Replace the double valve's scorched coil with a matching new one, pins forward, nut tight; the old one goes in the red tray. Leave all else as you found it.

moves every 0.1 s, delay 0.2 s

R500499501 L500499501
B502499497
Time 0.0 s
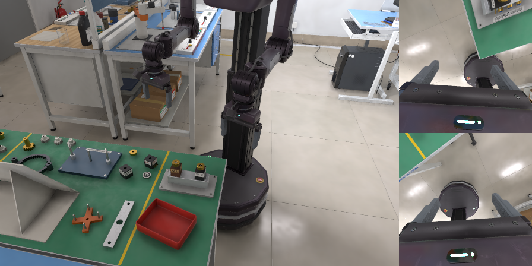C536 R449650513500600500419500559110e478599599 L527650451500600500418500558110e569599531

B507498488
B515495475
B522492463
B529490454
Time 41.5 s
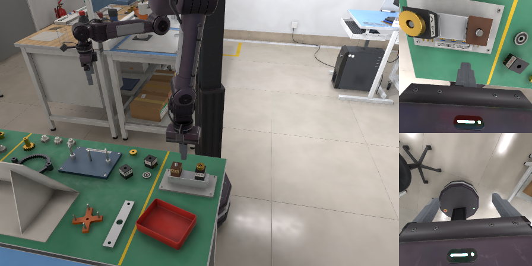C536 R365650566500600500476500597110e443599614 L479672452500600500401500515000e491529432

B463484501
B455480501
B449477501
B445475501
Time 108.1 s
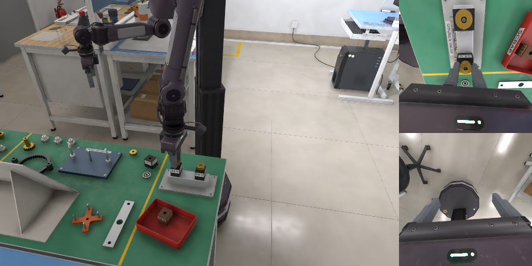C536 R365654568500600500477500597110e443603614 L473663436500600500460500409025e490520433

L500500502500534500500
hold
hold
L500500501500500500500
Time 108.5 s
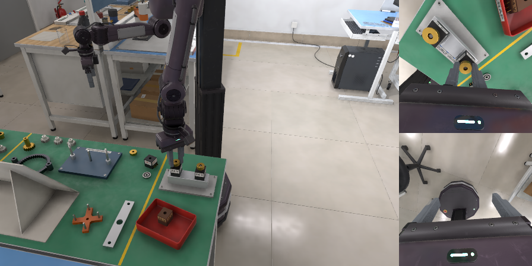C536 R365654568500600500477500597110e443603614 L473663436500600500413500451025e489520433

hold
L500500501500499500511
L500500501500496500500
L500500501500492500500
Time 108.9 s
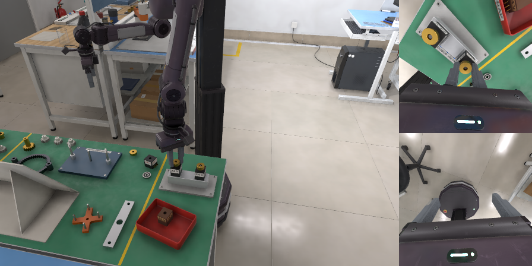C536 R365654568500600500477500597110e443603614 L473663436500600500413500451025e489520433

L500500501500483500500
L502499501500471500500
L502499502500457500500
L501499501500447500500
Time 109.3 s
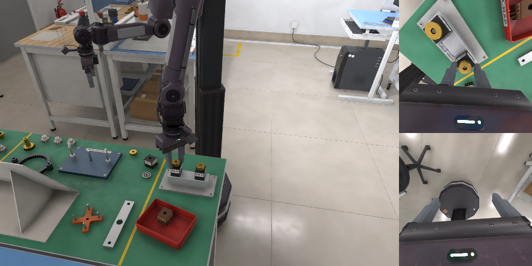C536 R365654567500600500477500597110e443603614 L473664436500600500424500434036e489520433

L501499501500443500500
L501499501500442500500
L500499501500442500500
L500499501499442500500
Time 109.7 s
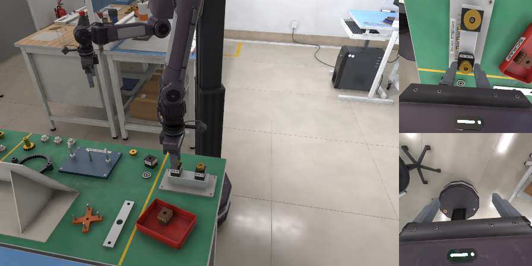C536 R365654568500600500477500597110e443603614 L473664436500600500496500400036e490520433

L501499502499442500500
L501499502500442501500
L500499501500442501500
L501500500500442500500e506501501
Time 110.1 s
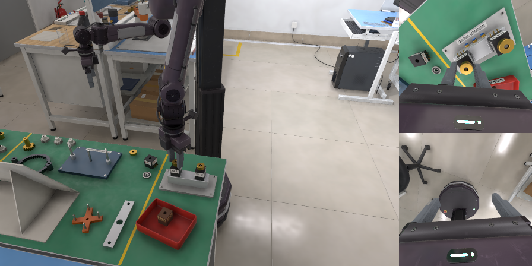C536 R365654568500600500477500597110e443603614 L473664436500600500582500443036e490520433

L501500501500442500500
L500499501500442500500
L502499502500441500500
L501499501500441500500
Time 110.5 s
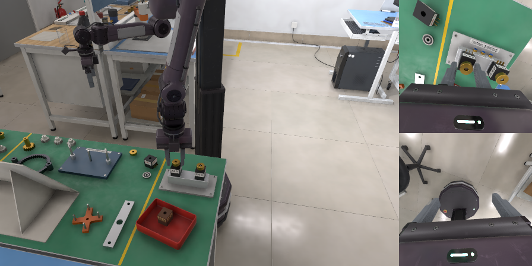C536 R365654568500600500477500597110e443603614 L473664436500600500598500517036e492520433

L500499501500442500500
L500499501500442500500
L501499501500442500500
L501499501500442500500
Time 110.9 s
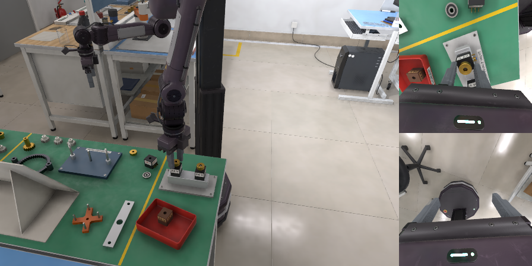C536 R365654568500600500477500597110e443603614 L473664436500600500548500588036e492521433

L501499501500442500500
L500500501500442500500
L501500501500442500500
L501499501500442500500
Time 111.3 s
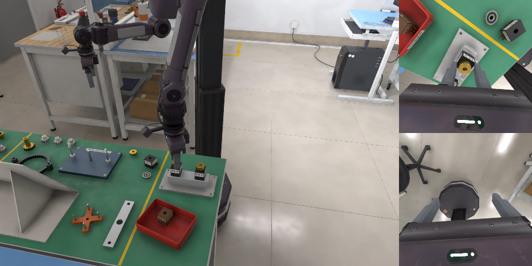C536 R365654568500600500477500597110e443603614 L473664436500600500451500587036e493521433

L501499501500442500500
L501499502500446500500
L501499502499467500500
L500499501499489500500
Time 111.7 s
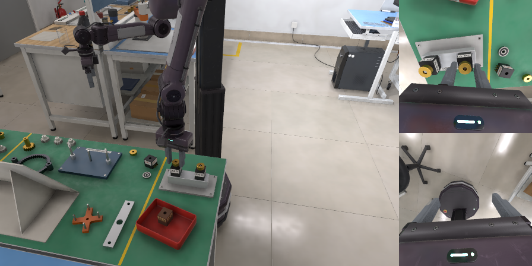C536 R365654568500600500477500597110e443603614 L473664436500600500404500528036e493521433

hold
hold
L501499501500503501465
L501499501500508501500
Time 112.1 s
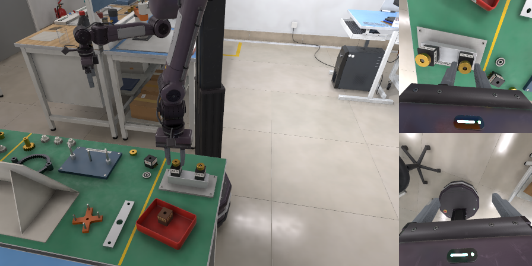C536 R365654568500600500477500597110e443603614 L473664436501600499400501509036e493521433

L501499501500517500500
L500499501500529500500
L501500501500542500500
L499500501500553500500
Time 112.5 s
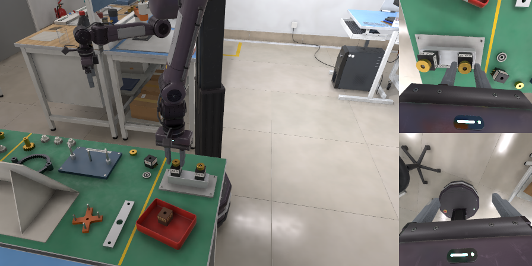C536 R365654568500600500477500597110e443603614 L473663436500600500404500529030e493521433

L500500501500557500500
L500500502500558500500
L499500502500558500500
L499500502500558500500
